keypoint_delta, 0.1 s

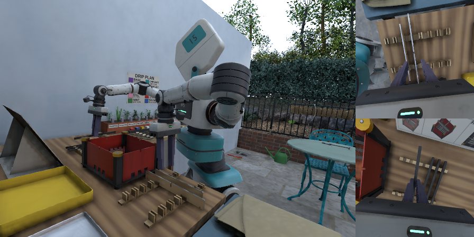R -468 275 1000, -7 99 -11, -83 0 55, 10. L -25 279 652, 8 99 -7, -65 0 -76, 45. Base. Camera 387, 1 14 99, 100 -7 0

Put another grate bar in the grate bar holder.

R486542514486500505504500497 L500500500 B500500500
